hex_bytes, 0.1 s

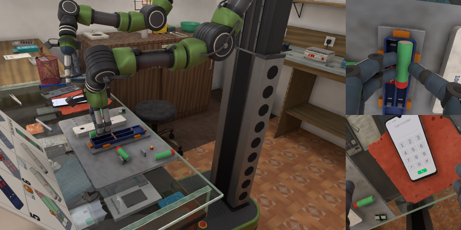R -384 355 963, -2 100 -2, -17 2 99, 126, tips 0 -75 146, 12 74 147, -12 74 147. L -208 424 674, 1 100 -2, -57 2 82, 12, tips 0 14 145, 12 -15 146, -12 -15 146. Base. Camera 488, 2 47 88, 100 -5 0

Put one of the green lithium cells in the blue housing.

7FA8057FC8008008000008008008008008008008008008007FC7FE801800800800FFF800800800800800800800800800800800800
